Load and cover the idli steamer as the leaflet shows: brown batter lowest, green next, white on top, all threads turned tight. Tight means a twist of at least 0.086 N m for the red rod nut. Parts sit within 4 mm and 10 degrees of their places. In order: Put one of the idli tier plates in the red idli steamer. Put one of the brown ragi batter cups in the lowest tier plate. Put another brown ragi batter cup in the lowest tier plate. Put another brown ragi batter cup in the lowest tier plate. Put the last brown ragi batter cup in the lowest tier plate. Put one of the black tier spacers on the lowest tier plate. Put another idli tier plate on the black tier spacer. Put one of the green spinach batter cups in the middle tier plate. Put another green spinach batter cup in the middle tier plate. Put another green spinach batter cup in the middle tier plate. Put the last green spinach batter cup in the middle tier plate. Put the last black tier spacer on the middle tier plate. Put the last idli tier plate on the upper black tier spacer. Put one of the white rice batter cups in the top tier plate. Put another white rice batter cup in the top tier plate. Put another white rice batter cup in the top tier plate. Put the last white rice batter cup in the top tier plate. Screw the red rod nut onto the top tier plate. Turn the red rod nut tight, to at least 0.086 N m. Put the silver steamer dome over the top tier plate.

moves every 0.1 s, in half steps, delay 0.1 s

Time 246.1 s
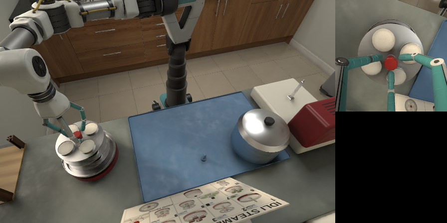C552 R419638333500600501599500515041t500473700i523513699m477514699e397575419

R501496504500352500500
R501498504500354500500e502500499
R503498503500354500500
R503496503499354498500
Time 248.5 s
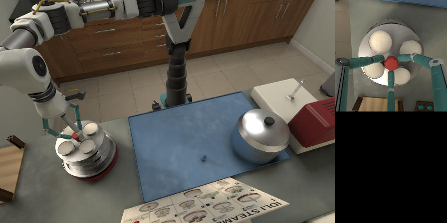C552 R419638333500600500488500401033t500477699i520511699m480511699e396576420

R503496503t500501501i499500501m501500501
Rt500506500i495498500m504498500
Ri495497500
Rt500506500i495497500m504497500
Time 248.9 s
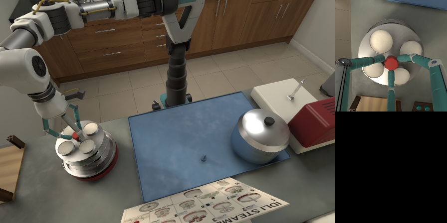C552 R419638333500600500490500401030t500479700i519511700m481511700e396576419

Rt500503499i497498499m503498499
Rt500507497i491495496m508495497
Rt500510496i486492495m513492495
hold
Ri488493496m512493496
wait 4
R500496503
hold
hold
R500496503500546500500e505492496
R500496503500590500500
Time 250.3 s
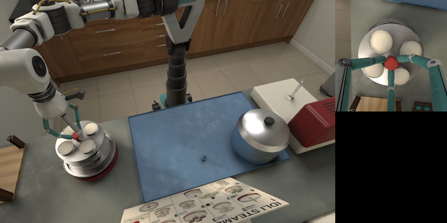C552 R419638333500600500489500401027t500481699i517510699m482510699e396576419

R500496503500628500500
R501496504500642500500i487495495
R501496504500648500500
R501496504500650500500
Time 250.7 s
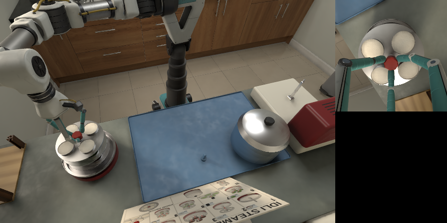C552 R419638333501600500431500428027t500480699i518510699m483510699e396576420

R501496504500650500500e503494497
R501494504500650500500
R501494504500650500500
R501496504501650502500
